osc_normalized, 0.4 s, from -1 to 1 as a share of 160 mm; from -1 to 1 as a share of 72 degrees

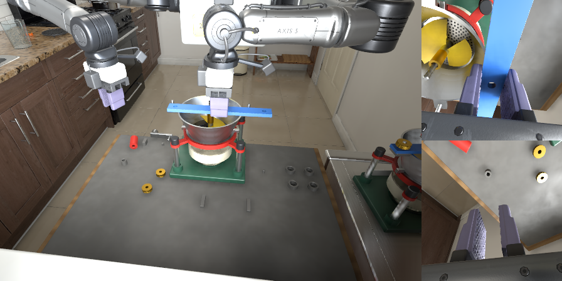R 448 -257 228, 0 0 -100, 47 88 0, 20. L 494 25 255, 1 0 -100, 100 1 1, 25. Base. Camera 1001 64 549, -79 -9 -61, -12 99 0

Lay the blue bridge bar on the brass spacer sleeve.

[0.000, 0.000, 0.000, 0.000, 0.000, 0.000, 0.57, -0.461, -0.171, 0.023, 0.001, 0.002, 0.007, 1.00, 0.000, 0.000, 0.000]
